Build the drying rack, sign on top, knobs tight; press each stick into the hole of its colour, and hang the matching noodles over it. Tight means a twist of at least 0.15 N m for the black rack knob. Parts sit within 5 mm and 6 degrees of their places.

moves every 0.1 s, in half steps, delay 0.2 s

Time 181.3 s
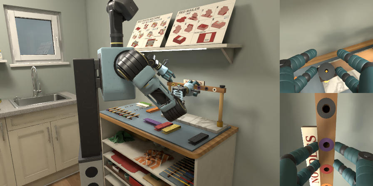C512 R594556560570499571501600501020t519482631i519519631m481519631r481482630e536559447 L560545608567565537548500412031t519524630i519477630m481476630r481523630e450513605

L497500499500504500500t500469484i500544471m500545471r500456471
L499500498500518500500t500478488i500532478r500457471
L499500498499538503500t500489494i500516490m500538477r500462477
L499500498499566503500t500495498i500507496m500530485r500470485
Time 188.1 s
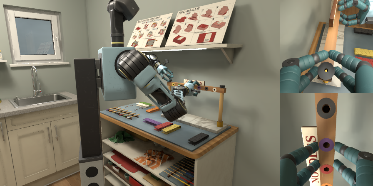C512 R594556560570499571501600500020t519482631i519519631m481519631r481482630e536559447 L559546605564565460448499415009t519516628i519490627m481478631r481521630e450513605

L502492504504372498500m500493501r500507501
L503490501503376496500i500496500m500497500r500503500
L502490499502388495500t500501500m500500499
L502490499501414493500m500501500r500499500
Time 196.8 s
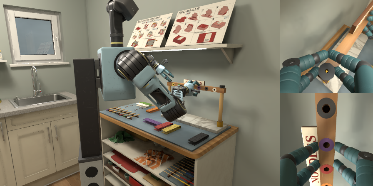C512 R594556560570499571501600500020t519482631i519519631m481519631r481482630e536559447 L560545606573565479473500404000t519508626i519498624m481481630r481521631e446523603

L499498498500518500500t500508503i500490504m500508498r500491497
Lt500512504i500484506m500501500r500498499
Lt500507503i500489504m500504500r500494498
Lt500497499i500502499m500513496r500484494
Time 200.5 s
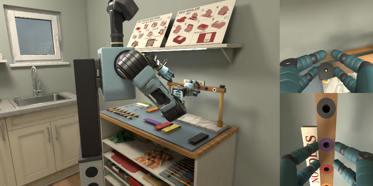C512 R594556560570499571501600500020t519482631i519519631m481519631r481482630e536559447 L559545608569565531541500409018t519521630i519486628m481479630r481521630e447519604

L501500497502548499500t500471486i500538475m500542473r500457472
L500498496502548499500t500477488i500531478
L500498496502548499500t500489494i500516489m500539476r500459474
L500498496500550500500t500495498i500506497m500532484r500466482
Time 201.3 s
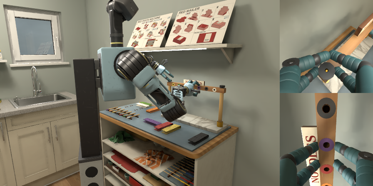C512 R594556560570499571501600500020t519482631i519519631m481519631r481482630e536559447 L560545607575565489485500401000t519512626i519497622m481480629r481522631e444525602

L502498495500548500500t500496498i500504498m500521492r500477490
L502498495502534499500t500479490i500526484m500537480r500463479
Lt500474486i500534476m500543473r500458472
Lt500483491i500524483
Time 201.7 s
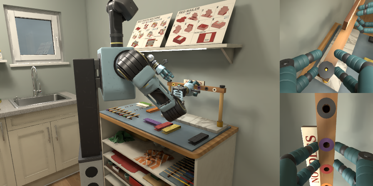C512 R594556560570499571501600500020t519482631i519519631m481519631r481482630e536559447 L559545606570565469459500409003t519513626i519494624m481480629r481520630e448520604

L500498496500502500500t500493496i500511493m500536479r500464478
Lt500499500i500503499m500529486r500471485
Lt500505502i500495503m500520492r500480491
Lt500510504i500487506m500511496r500489496
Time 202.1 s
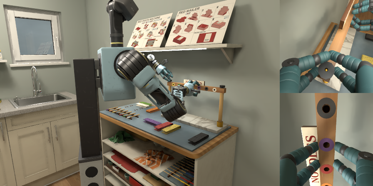C512 R594556560570499571501600500020t519482631i519519631m481519631r481482630e536559447 L559545606569565467457500410000t519510624i519499621m481480629r481520630e448519604

Lt500515505i500479508m500501500r500499499
Lt500513505i500480507m500499501r500501500
Li500487504
Lt500502501i500495502
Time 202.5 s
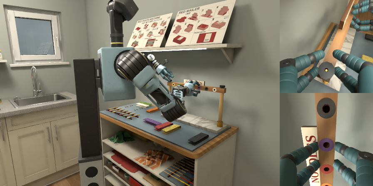C512 R594556560570499571501600500020t519482631i519519631m481519631r481482630e536559447 L560545606569564467457500410025t519523630i519483628m481478630r481522630e448519604

L501500497500496500500t500501500i500497501m500499500r500501500
L501500497500490500500t500502500i500495501m500496500r500504501
L500502496500472500500t500504500i500493501m500494500r500507501
L501502497501452502500m500494501
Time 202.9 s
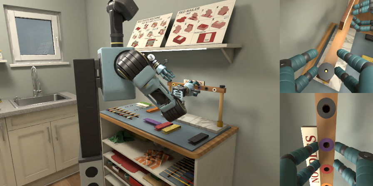C512 R594556560570499571501600500020t519482631i519519631m481519631r481482630e536559447 L560545606570565469459500409034t519526631i519476630m481477631r481523630e448520604

L499502498501430502500
L500498500500414500500i500499500
L499496498499406498500m500499500
L499494498501404497500t500497500i500503500m500502500r500498500
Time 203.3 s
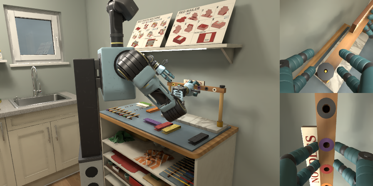C512 R594556560570499571501600500020t519482631i519519631m481519631r481482630e536559447 L560546606575566496494500400043t519530631i519471631m481471631r481529631e444525602

L500494500501412497500t500495499i500507499m500509498r500492499
L501496502501424497500t500488497i500518495m500520494r500481495
L501496502501450497500t500479493i500532488m500533487r500467487
Lt500471487i500542476m500543474r500458475
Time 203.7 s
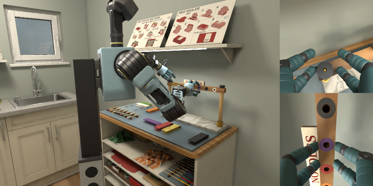C512 R594556560570499571501600500020t519482631i519519631m481519631r481482630e536559447 L560545607567565535545500411031t519524630i519477630m481477630r481522630e448516605

Lt500476488i500534478m500544471r500459473
L497498499500500500500t500487493i500518488m500543472r500461474
Lt500493497i500509494m500538479r500466481
L497498499500504500500t500499499i500501499m500530486r500474487
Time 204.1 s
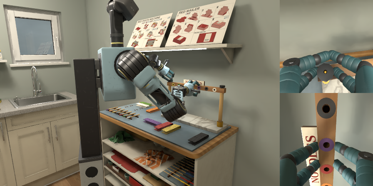C512 R594556560570499571501600500020t519482631i519519631m481519631r481482630e536559447 L560545608564564542554500416000t519509625i519500621m481479630r481519629e451511606

L498498496500516500500t500505502i500493503m500521492r500482493
L498498496500530500500t500511504i500485506m500512497r500491498e473548491
L499498498500540500500t500516506i500477508m500501500r500501501
L499498498500546500500t500504502i500494503m500515495r500488496
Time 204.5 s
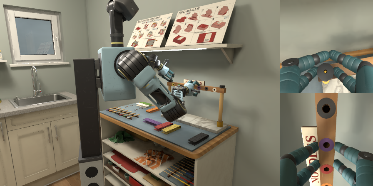C512 R594556560570499571501600500020t519482631i519519631m481519631r481482630e536559447 L560545607567565536547500412003t519514627i519494624m481478630r481520630e449516605

L499498498500548500500t500486494i500517491m500532485r500470485
L499498498500548500500t500472485i500537475m500544471r500458472
L500498496500548500500t500477487i500532478
L500498496500548500500t500490495i500515490m500539476r500461475
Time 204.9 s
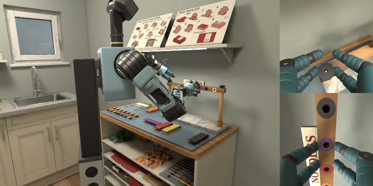C512 R594556560570499571501600500020t519482631i519519631m481519631r481482630e536559447 L560545607574565516521500402000t519509625i519498622m481481630r481520630e444524603

L500498496500548500500t500497499i500506497m500531484r500468482
L500498496500548500500t500503502i500498502m500523490r500476489
L500498496502550499500t500509503i500489505m500514495r500484494e512482507
L500498496500550500500t500514505i500481507m500504499r500494498
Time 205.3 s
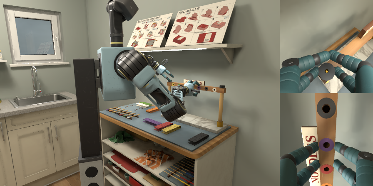C512 R594556560570499571501600500020t519482631i519519631m481519631r481482630e536559447 L560545607576565494493500400000t519510625i519498622m481481629r481521631e444525602

L499500494500550500500m500503500r500495498
L499500494500548500500t500496499i500504499m500520493r500478491
L497498499500536500500t500479490i500527484m500536480r500463478
Lt500473486i500535476m500542472r500457471
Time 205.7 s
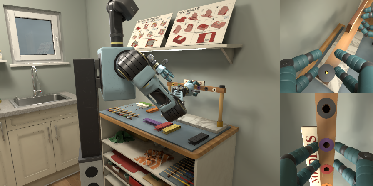C512 R594556560570499571501600500020t519482631i519519631m481519631r481482630e536559447 L560545605571565473464500407022t519521630i519483628m481480630r481521631e447520604

L496498500t500482490i500525482m500540473r500458471
Lt500492496i500512493m500536478r500462476
Lt500498500i500504499m500528486r500469483
Lt500504502i500496503m500520492r500477490
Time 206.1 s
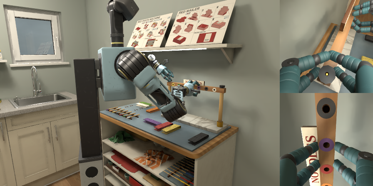C512 R594556560570499571501600500020t519482631i519519631m481519631r481482630e536559447 L561545605569564467457500410000t519509624i519499620m481483629r481520631e448518605

Lt500510504i500488506m500511497r500486495
Lt500515505i500480507m500501500r500496498
L496500500501504502500t500509503i500486505m500506498r500492497
L496500500501512502500t500493497i500508496m500522490r500476489
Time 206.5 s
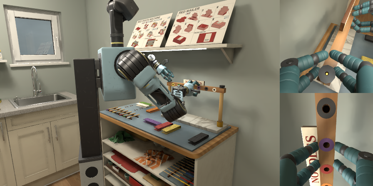C512 R594556560570499571501600500020t519482631i519519631m481519631r481482630e536559447 L560545605569564467457500410012t519518628i519490626m481481630r481521631e448518605

L496500500501522502500t500477489i500530482m500537478r500461476
L495500498501528502500t500475487i500534477m500541473r500457471
L496500500503530501500t500484491i500523484
L494500501503530501500t500492496i500511493m500535479r500461476
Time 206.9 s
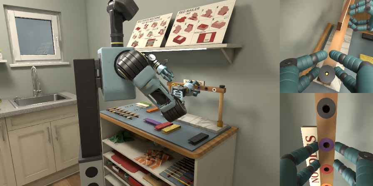C512 R594556560570499571501600500020t519482631i519519631m481519631r481482630e536559447 L560545605565564460448500415000t519509624i519499621m481482629r481521631e451512606

L494500501503532501500t500498500i500503499m500528486r500468483
L494500501501532502500t500504502i500495503m500520492r500476489
L496498497501530502500t500507503i500492504m500516494r500481492
L496498497501520502500t500510503i500487505m500509497r500487495
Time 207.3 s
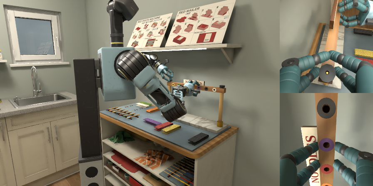C512 R594556560570499571501600500020t519482631i519519631m481519631r481482630e536559447 L560545605558564449434500425000t519510625i519498622m481482629r481521631e457501606

L496498497500512500500t500515505i500479507m500497501r500499499
L496498497500506500500t500515504i500477506m500490502r500506500
L498500496t500511503i500482505m500489502r500508500
Li500490502m500490502r500508500
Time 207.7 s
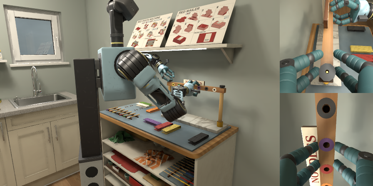C512 R594556560570499571501600500020t519482631i519519631m481519631r481482630e536559447 L559545605553564444427500431029t519525630i519480629m481478630r481523631e461498606

L498500496501502502500m500495501r500504500
Lm500499500r500501500
Lt500499500
hold
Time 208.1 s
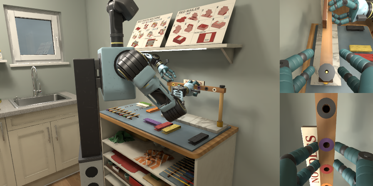C512 R594556560570499571501600500020t519482631i519519631m481519631r481482630e536559447 L559545605552565444426500432044t519530631i519470631m481470631r481530631e461498605

Li500501501
Li500501500
Rt499532483i501456469m501456469r501546463 L498498501
R499502498 L489496510
R499500498t500523489i501466481m501466481r501536477 L478494520
R499498498t500507498i500489497m500489497r500512496 L465492524
Rt501499500i500501500m500501500r500499500 L455492518
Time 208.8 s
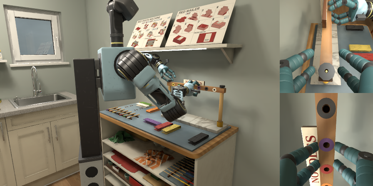C512 R594556560570499571501600500020t518482631i519519631m481519631r481482630e536559447 L558545606551565444426500432042t519529631i519471631m481471631r481529631e460498606

R498496496t500497500i500503500m500503500r500497500 L446492500
Rt500495500i500505500m500505500r500495500 L442494482
R496496496t500489500i500511500m500511500r500489500 L439496467
R494498492i500510500r500491500 L439500463501502497500
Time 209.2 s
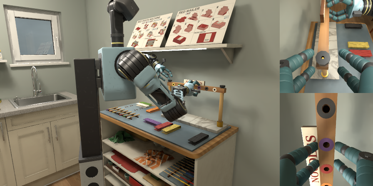C512 R594556560570500571501600500026t519479631i519522631m481522631r481479631e536559446 L551544609552565444427500432042t519529631i519471631m481471631r481529631e452509606

R486498485t500494500i500506500m500506500r500494500 L432504462504504494500
R480500474501500502500 L422510465510506488500t500494499i500504500m500505500r500493500e447602457
R481500456508498507500 L404522467519510475500r500490500e432608435
R488504439516496514500i500499500 L383534471529516463500t500494500i500504500m500505500r500496500e419614408
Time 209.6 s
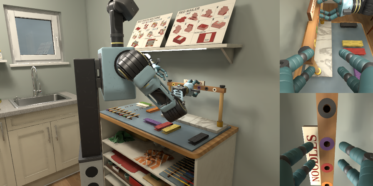C512 R593556559570500571501600500045t519470631i519531631m481530631r481470631e536560444 L541544603553564444426503433042t519529631i519471631m481471631r481529631e443532600

R509510418528492526500 L368548476540520454500t500496500i500504500m500505500r500496500e415614381
R527518406538490537500 L361558480548522452500t500496500i500504500m500505500r500497500e417600363
R544526398545486547500 L362570483554524456500i500504500e425578356
R550534402550486551500 L369576487559524462500t500499500i500502500m500501500r500501500
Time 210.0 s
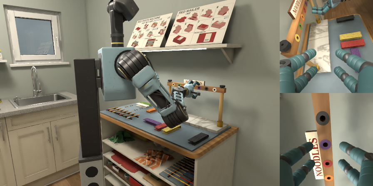C512 R592557548568499573490599511044t519470631i519530631m481530631r481470631e535565432 L521550599563560451425532442031t519522631i519476631m481477631r481522631e429552581

R551540410550486556500 L376584492563524469500t500495499i500508498m500508498r500492498
R548544421550486556500 L384590495565524479500t500500501i500500501m500501500r500499500
R548544434546486558500 L391598496566528490500t500495499i500508498m500509498r500491498
R549544445545486560500 L403602497567530500500t500501501i500499501m500498501r500502501
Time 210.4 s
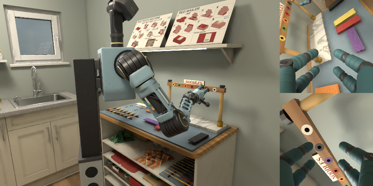C512 R601563532562498579458583535044t519470631i519530631m481530631r481470631e531568420 L499564598572559464431565470022t519519631i519481630m481482630r481518630e420561556

R552540456543486561500 L418604496567532514500t500501500
R555540466542486562500 L434600492565534524500
R556536477538486564500 L452594488560538535500
R555532489535486563500 L470584484554542542500
